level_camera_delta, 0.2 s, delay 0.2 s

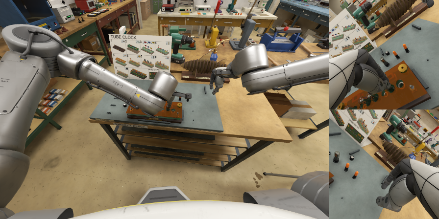R 242 382 456, 0 100 0, -6 0 100, 10, tips 15 32 134, 17 70 135, 7 47 80, -11 43 71. L 23 440 409, 1 100 1, -9 1 -100, 0, tips 17 -44 135, 18 -57 136, 7 -47 73, -11 -45 65. Base. Head -4 50. Camera 550, 0 76 65, 100 0 0

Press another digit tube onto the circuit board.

R500502503500500500501t500500500i500500500m500500500r500500500 L494492502498499501501t502481492i502519492m500500499r500500500 B500500500
